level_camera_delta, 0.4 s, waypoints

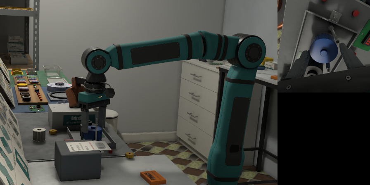R -128 405 1365, 0 100 0, -59 0 -81, 68. Base. Camera 465, 1 20 98, 100 -6 0

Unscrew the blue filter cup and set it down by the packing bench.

R500490500500500500500 B500500500
